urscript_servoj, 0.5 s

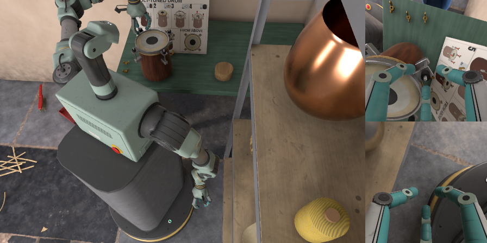R joints 17 19 -109 38 -134 46 117, 88 -314 333, -34 -25 -91, -28 95 -15, 36, tips 0 -26 146, 22 13 147, -22 13 147. L joints 103 47 -98 83 -118 112 68, 551 329 992, 0 0 -100, 36 93 0, 45, tips 0 29 146, 27 -15 147, -27 -15 147. Torso joints 338. Base. Camera -249 -478 1839, 43 31 -85, 53 -85 -4
servoj([0.2933, 0.3377, -1.8987, 0.6689, -2.3380, 0.8088, 2.0389]) # right
rq_move(191) # right
set_thumb([0.000, -0.026, 0.146]) # right
set_index([0.022, 0.013, 0.147]) # right
set_middle([-0.022, 0.013, 0.147]) # right
servoj([1.7890, 0.8269, -1.7128, 1.4530, -2.0677, 1.9604, 1.1841]) # left
rq_move(175) # left
set_thumb([0.000, 0.029, 0.146]) # left
set_index([0.027, -0.015, 0.147]) # left
set_middle([-0.027, -0.015, 0.147]) # left
set_torso([0.338])
set_base([0.000, 0.000, 0.0000])

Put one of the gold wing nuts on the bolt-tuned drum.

set_thumb([0.000, -0.026, 0.147]) # right
set_index([0.023, 0.013, 0.147]) # right
servoj([1.8833, 0.8062, -1.7344, 1.4097, -2.0565, 2.0480, 1.1144]) # left
rq_move(176) # left
set_thumb([0.000, 0.030, 0.146]) # left
set_index([0.026, -0.016, 0.147]) # left
set_middle([-0.026, -0.015, 0.147]) # left
set_base([0.000, 0.000, 0.0003])
